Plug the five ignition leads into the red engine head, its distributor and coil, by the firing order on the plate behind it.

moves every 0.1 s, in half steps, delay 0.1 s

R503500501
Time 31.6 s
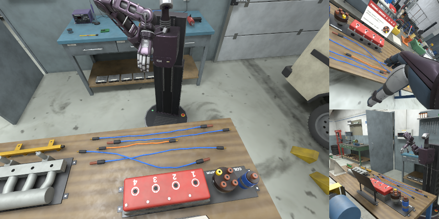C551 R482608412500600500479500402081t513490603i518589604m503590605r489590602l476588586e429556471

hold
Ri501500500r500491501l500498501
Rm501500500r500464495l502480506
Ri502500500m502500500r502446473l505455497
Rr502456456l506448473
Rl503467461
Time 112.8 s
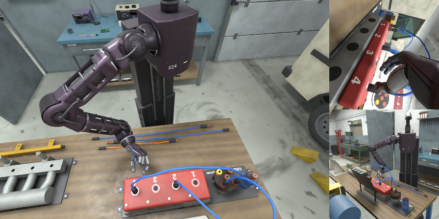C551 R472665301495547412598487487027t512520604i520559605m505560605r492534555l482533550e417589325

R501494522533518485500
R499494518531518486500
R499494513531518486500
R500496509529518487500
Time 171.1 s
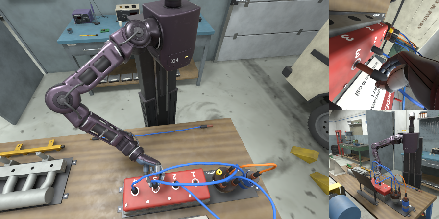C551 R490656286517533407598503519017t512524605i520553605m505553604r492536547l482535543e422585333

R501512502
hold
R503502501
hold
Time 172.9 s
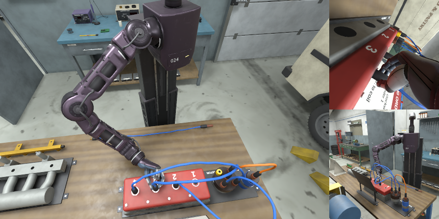C551 R490668286517530406598502519015t510525604i519552605m504552604r492536547l482535543e428594332

hold
hold
hold
R497512497
R499504498
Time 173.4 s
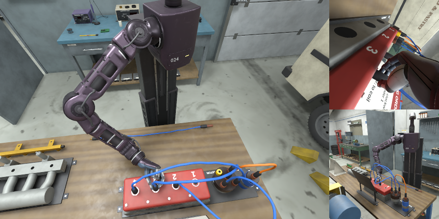C551 R490668286517530406598501519015t509525604i519552605m504553604r492536547l482535543e429594332

R502496499e498488495
R503492501
R504492500
hold
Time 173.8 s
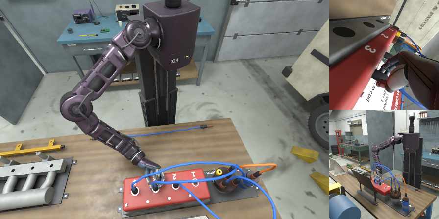C551 R490667286517532407598502519015t511525604i519553605m504552604r492536547l482535543e428592331

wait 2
R503496501t503530487i498485494m500487494
Rt499500500i499500500m500499500
R503498501t500498500i500502500m500502500
Rt500497499i500504500m499504500
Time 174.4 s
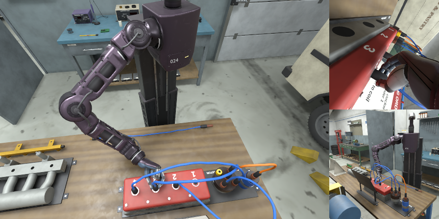C551 R490667286517532407598503519017t512524605i520553605m505553605r492536547l482535543e428592331

Rt500490499i500510500m499511500r500500501l500500501
Rm500510501r500499504l501498502
Rt500495500i500505500m501505501r500499503l500499504
Rt500500501m501500500r500498505l500499503
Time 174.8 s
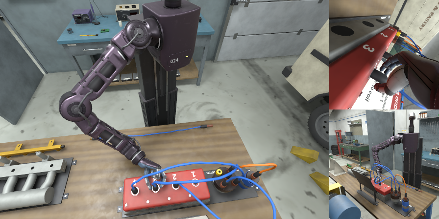C551 R490666286517531407598503519034t512515604i520562606m504562605r492536548l482534544e428592331

Rr500500503
Rt500502500i500499500r500501503l500500501
Rr500500502l500500501
Rl500500501
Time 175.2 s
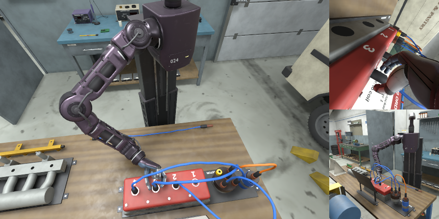C551 R490667286517532407598503519034t513516605i520562606m505562605r492535553l482533547e428592331

Rl500500501
R501498506r500499501l501500501
R502498530l501500501
R504496557502500499500l500500501
R516494580510504493500l500500502
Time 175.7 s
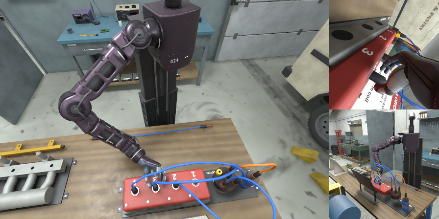C551 R490666288517532407598503519033t513516604i520562606m505562605r492534555l482533548e427592332

R529492590518508487500
R539492583525512482500
R544494574529514481500
R547496565529514481500
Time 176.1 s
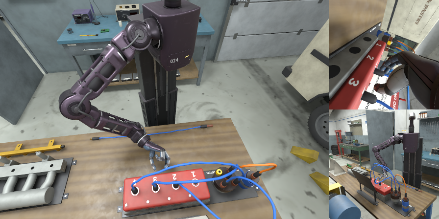C551 R496665307514543411599491512033t513516604i520562606m505562605r492533555l482533550e426594334

R546496558529516482500
R546496554531516482500e521524497
R545496552531518482500e524526496
R545498548529518482500
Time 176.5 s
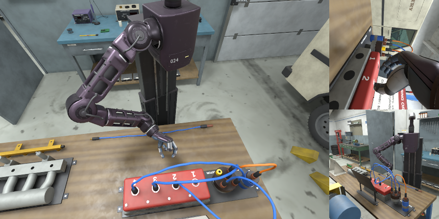C551 R503665318512558419598479499033t513516604i520562606m505562605r492533555l482533550e429599335

R545500548530518484500
R543500547530518484500
R542500545530518484500
R542502545530520484500
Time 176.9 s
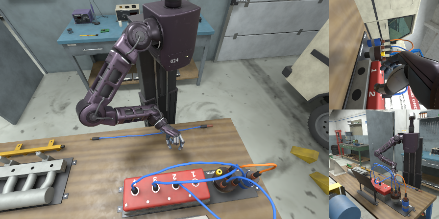C551 R513666329509574433593469479033t513516604i520562606m505562605r492533555l482533550e434606335

R544502544530520484500e524544524
R541504543528520485500e520546535
R540504541528522485500e520546539
R540504541528522485500e521546543
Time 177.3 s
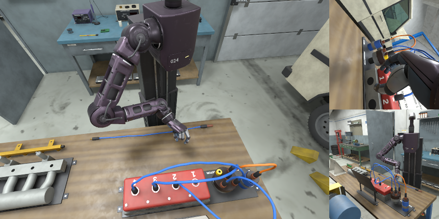C551 R521666337509584447586466461033t513516604i520562606m505562605r492533555l482533550e439614340

R540504541527522488500e521546547
R538506540527522488500e521544552
R538508540527522486500e523542556
R538510540528524485500e523542562
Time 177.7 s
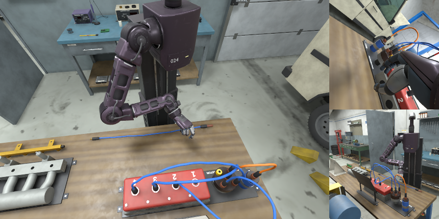C551 R529668347511593466573469439033t513516604i520562606m505562605r492533555l482533550e444624349

R538510540527524486500e525538566
R538510540527524486500e527534569
R538512540527524486500e526532574
R538514540527524486500e527528575
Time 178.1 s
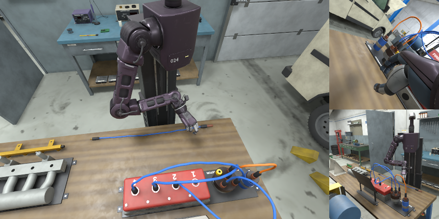C551 R537670356516597482558476422033t513516604i520562606m505562605r492533555l482533550e449632363

R535516539525526487500e529524579
R535516539524526485500e530518581
R536520541524526485500e530514585
R539524542524526485500e533510584
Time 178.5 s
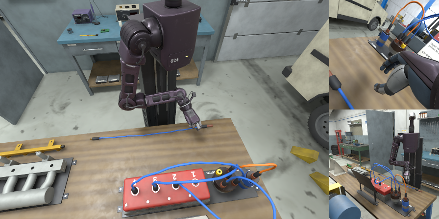C551 R544673364524597496541486410033t513516604i520562606m505562605r492533555l482533550e455637379

R539528542525526487500e536506571
R540534541519520489500
R540540539512514492500
R535544530506508495500
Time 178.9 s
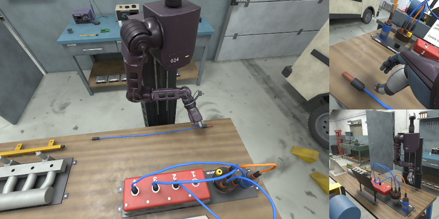C551 R552680373533594506525497403033t513516604i520562606m505562605r492533555l482533550e462638393

R526538519
R515524509
hold
hold
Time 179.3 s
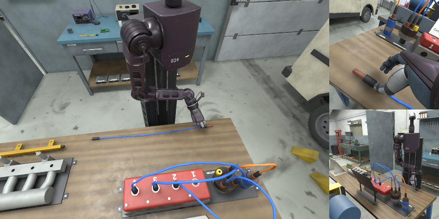C551 R556686377535594507523499403033t513516604i520562606m505562605r492533555l482533550e468639397

hold
hold
hold
R501502497
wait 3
